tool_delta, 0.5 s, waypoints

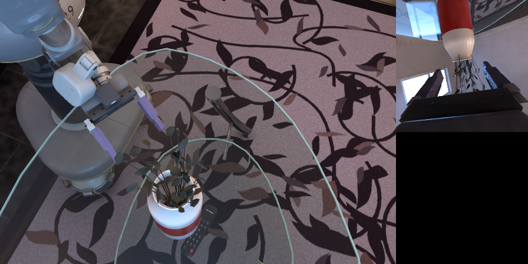R -110 589 274, 59 36 -72, 77 0 64, 94. Camera 1327, 1 90 44, 100 -1 0

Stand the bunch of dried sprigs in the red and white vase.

R501501499500502500500
